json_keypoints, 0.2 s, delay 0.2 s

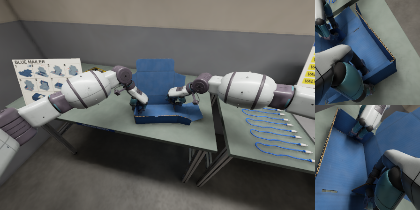R 763 -109 44, 20 0 -98, 40 91 8, 0, tips 21 43 133, 28 65 136, 9 56 78. L 719 126 33, 2 27 -96, -1 96 27, 0, tips 25 -45 152, 31 -69 154, 8 -58 82. Base. Camera 202 -1 583, 72 0 -70, 0 -100 0
{"right": {"points": [738.5, -109.1, 161.7, 758.7, -118.2, 43.4, 766.8, -100.0, 45.1], "thumb": [20.9, 43.4, 133.4], "index": [27.7, 65.1, 136.0], "middle": [8.7, 55.6, 78.3]}, "left": {"points": [717.0, 93.8, 148.1, 718.9, 135.7, 35.2, 719.0, 116.4, 29.8], "thumb": [25.2, -44.8, 152.5], "index": [30.8, -68.9, 153.6], "middle": [8.5, -58.0, 82.1]}, "base": [0.0, 0.0, 0.000]}

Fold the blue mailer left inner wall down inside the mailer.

{"right": {"points": [737.7, -107.3, 213.5, 754.9, -119.1, 94.6, 765.5, -94.5, 96.7], "thumb": [24.2, 41.2, 132.9], "index": [27.2, 72.0, 134.9], "middle": [8.7, 56.1, 88.4]}, "left": {"points": [715.7, 95.8, 140.8, 716.9, 137.4, 27.8, 717.0, 118.1, 22.5], "thumb": [27.3, -73.7, 140.5], "index": [29.1, -45.0, 141.7], "middle": [8.5, -56.9, 80.3]}}
